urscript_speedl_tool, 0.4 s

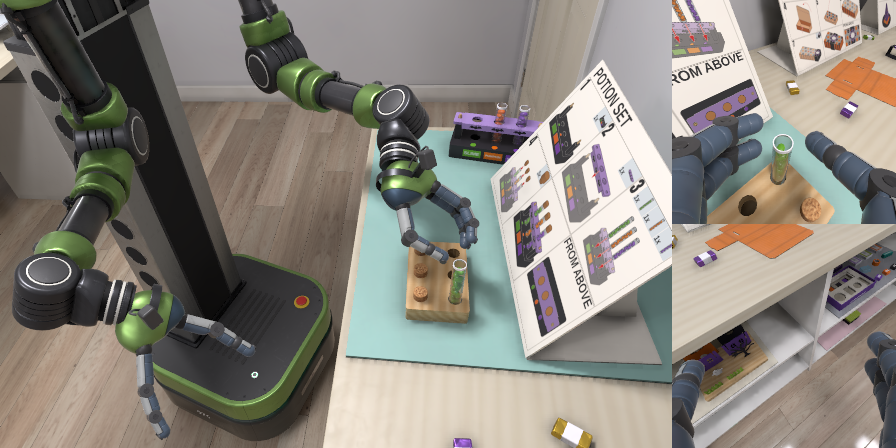R -227 615 333, 59 62 -52, -66 0 -75, 126, tips 0 -75 146, 12 74 147, -12 74 147. L 129 556 510, 52 44 -73, -82 0 -58, 34, tips 0 26 145, 12 -25 147, -12 -25 146. Base. Camera 705, -6 70 71, 100 8 0

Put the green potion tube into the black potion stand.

speedl(in_tool([0.000, 0.000, 0.000, 0.00, 0.00, 0.00]), a=5) # right
rq_move(0) # right
set_thumb([0.000, 0.000, 0.000]) # right
set_index([0.000, 0.000, 0.000]) # right
set_middle([0.000, 0.000, 0.000]) # right
speedl(in_tool([-0.054, 0.000, 0.056, 0.00, 0.00, 0.00]), a=5) # left
rq_move(195) # left
set_thumb([0.000, -0.006, -0.001]) # left
set_index([0.000, 0.007, -0.001]) # left
set_middle([0.000, 0.005, 0.000]) # left
set_base([0.000, 0.000, 0.000])
